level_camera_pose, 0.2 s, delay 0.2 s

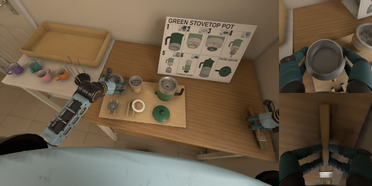R 567 670 169, 0 100 0, 100 0 -6, 10, tips 19 -13 108, 19 13 108, -19 13 109, -19 -13 108. L -128 611 383, 28 73 63, 88 6 -46, 81, tips 18 48 132, 19 -50 132, -19 -52 132, -19 52 132. Base. Head 8 62. Camera 674, 0 88 47, 100 0 0
R642668292500600500600500494010t500500500i500500500m500500500r500500500 L468653346528573563588506454081t500500500i500500500m500500500r500500500 B500500500 E500500

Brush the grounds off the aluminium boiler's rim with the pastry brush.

R642670292500600500600500492000t500507496i500491493m500490492r500508495 L468653346528572563588506454067t499487500i502524499m502525500r502473500
